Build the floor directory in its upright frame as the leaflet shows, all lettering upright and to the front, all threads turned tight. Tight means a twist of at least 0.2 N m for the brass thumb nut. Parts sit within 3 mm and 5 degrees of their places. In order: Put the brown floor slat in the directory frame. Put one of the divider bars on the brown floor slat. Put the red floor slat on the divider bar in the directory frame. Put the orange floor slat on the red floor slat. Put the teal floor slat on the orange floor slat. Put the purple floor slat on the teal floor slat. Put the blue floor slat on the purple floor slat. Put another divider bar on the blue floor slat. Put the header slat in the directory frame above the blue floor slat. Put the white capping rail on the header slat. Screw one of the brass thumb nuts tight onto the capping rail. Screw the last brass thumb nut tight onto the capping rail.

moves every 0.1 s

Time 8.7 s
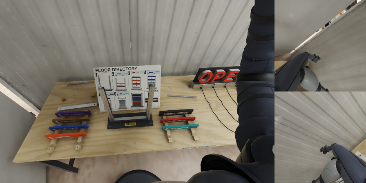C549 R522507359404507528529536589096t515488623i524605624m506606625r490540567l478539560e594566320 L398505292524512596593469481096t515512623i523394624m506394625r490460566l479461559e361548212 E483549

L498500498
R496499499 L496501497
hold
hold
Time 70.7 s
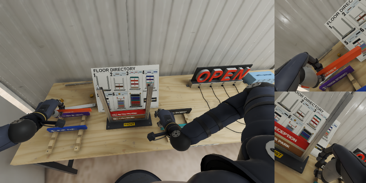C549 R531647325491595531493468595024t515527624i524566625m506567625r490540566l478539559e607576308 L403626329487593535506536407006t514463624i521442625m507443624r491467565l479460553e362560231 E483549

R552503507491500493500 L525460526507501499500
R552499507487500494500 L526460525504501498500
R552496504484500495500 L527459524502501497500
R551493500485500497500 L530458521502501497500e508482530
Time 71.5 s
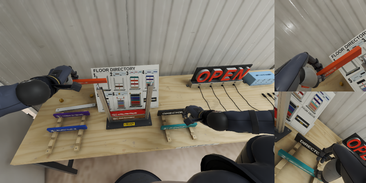C549 R569648325500600501491499600024t515527624i524566625m506567625r490540566l478539559e631554271 L429591346495590543507544410006t514463624i521442625m507443624r491467565l479460553e369549254 E483549

R504518500 L541466505498501496500e519477530
R500512500 L545470501492501496500
L546473497487501496500
L546480493483500497500
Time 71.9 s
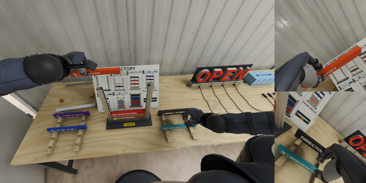C549 R570653324500600500491500600024t515527624i524566625m506567625r490540566l478539559e631555273 L448578346501594534508534406006t514463624i521442625m507443624r491467565l479460553e378539267 E483549

L544486491482500498500
L546492489481501500500e537478531
L547496487482501501500e539480529
L543501486487500501500e537487525
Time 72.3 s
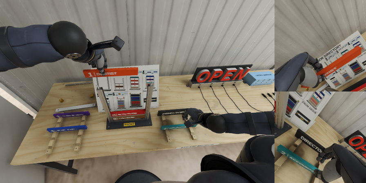C549 R570653324500600500491500600024t515527624i524566625m506567625r490540566l478539559e631555273 L467575341501600507508507401006t514463624i521442625m507443624r491467565l479460553e394530280 E483549

L536506486492500501500e530494519
L522509490496500501500
L509511495498500500500
L502508499
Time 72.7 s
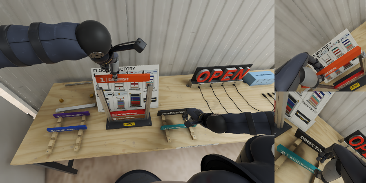C549 R570653324500600500491500600024t515527624i524566625m506567625r490540566l478539559e630555273 L478578336500600499508499400006t514463624i521442625m507443624r491467565l479460553e402529286 E483549

hold
hold
hold
hold
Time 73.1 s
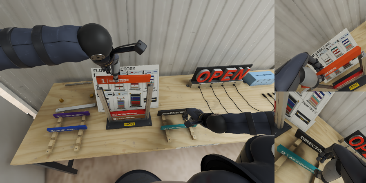C549 R570653324500600500491500600024t515527624i524566625m506567625r490540566l478539559e631555273 L478579336500600499508499400006t514463624i521442625m507443624r491467565l479460553e403529286 E483549

L499505500501501498500
L498510500501501495500
L498513500501501494500
L499511500501501495500
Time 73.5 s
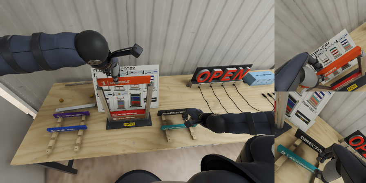C549 R570653324500600500491500600024t515527624i524566625m506567625r490540566l478539559e631555273 L478583337506600500507500400006t514463624i521442625m507443624r491467565l479460553e400533286 E483549

L499510500500501497500
L500508499
L500507500
L500507500
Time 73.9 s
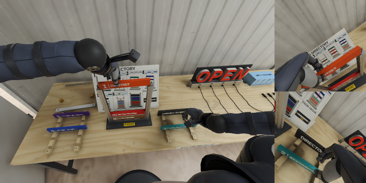C549 R570653324500600500491500600024t515527624i524566625m506567625r490540566l478539559e631555273 L478586337508600500506500400006t514463624i521442625m507443624r491467565l479460553e398536285 E483549

L500506500
L499506499
hold
L500501500
